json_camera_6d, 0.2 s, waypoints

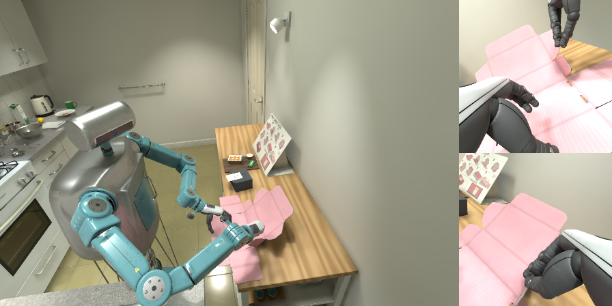R 95 341 958, -5 56 82, 89 -35 30, 0, tips 13 39 123, 22 48 125, 4 49 125. L -43 355 1072, 25 93 27, -94 30 -14, 68, tips 15 -5 124, 21 -88 126, 4 -89 125. Base. Camera 911, -6 -85 -52
{"right": {"position": [0.095, 0.341, 0.958], "rotation": [-0.459, -0.747, 0.481, 0.887, -0.353, 0.298], "gripper": 0.000, "thumb": [0.013, 0.039, 0.123], "index": [0.022, 0.048, 0.125], "middle": [0.004, 0.049, 0.125]}, "left": {"position": [-0.043, 0.355, 1.072], "rotation": [0.211, 0.223, -0.952, -0.945, 0.296, -0.140], "gripper": 0.068, "thumb": [0.015, -0.005, 0.124], "index": [0.021, -0.088, 0.126], "middle": [0.004, -0.089, 0.125]}, "base": [0.000, 0.000, 0.000]}

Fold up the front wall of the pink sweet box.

{"right": {"position": [0.084, 0.327, 0.973], "rotation": [-0.594, -0.650, 0.474, 0.803, -0.444, 0.397], "gripper": 0.000, "thumb": [0.014, 0.042, 0.122], "index": [0.022, 0.050, 0.125], "middle": [0.004, 0.049, 0.125]}, "left": {"position": [-0.059, 0.348, 1.076], "rotation": [0.085, 0.272, -0.959, -0.942, 0.334, 0.011], "gripper": 0.058, "thumb": [0.015, -0.010, 0.124], "index": [0.021, -0.086, 0.126], "middle": [0.004, -0.088, 0.125]}, "base": [0.000, 0.000, 0.000]}
